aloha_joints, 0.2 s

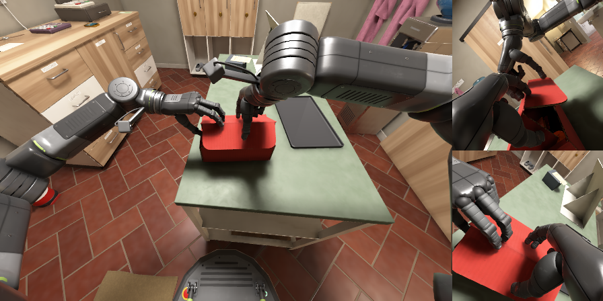R joints 115 32 -84 115 73 -86 83, 486 -43 160, -4 10 -99, 100 4 -3, 72, tips 15 3 125, 23 90 125, 6 90 125, -10 40 66, -21 39 60. L joints 80 46 -63 95 140 -55 -67, 495 50 142, 0 -64 -77, 8 77 -64, 68, tips 16 -5 124, 24 -87 125, 6 -89 125, -10 -41 65, -21 -40 58. Torso joints 171. Base. Head 0 41. Camera 167 1 444, 62 0 -78, 1 -100 0
[1.398, 0.801, -1.103, 1.659, 2.444, -0.953, -1.166, 0.71, 0.016, -0.005, 0.124, 0.024, -0.087, 0.125, 0.006, -0.089, 0.125, -0.010, -0.041, 0.065, -0.021, -0.040, 0.058, 2.011, 0.557, -1.472, 2.005, 1.275, -1.508, 1.457, 0.75, 0.015, 0.003, 0.125, 0.023, 0.090, 0.125, 0.006, 0.090, 0.125, -0.010, 0.040, 0.066, -0.021, 0.039, 0.060, 0.171, 0.000, 0.000, 0.000, 0.005, 0.716]

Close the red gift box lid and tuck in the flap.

[1.397, 0.800, -1.103, 1.658, 2.444, -0.953, -1.168, 0.68, 0.015, -0.006, 0.124, 0.023, -0.086, 0.125, 0.007, -0.087, 0.125, -0.010, -0.041, 0.065, -0.021, -0.040, 0.057, 2.001, 0.561, -1.477, 2.012, 1.263, -1.502, 1.460, 0.76, 0.015, 0.003, 0.125, 0.023, 0.091, 0.125, 0.006, 0.091, 0.125, -0.010, 0.040, 0.066, -0.021, 0.039, 0.060, 0.171, 0.000, 0.000, 0.000, 0.003, 0.717]
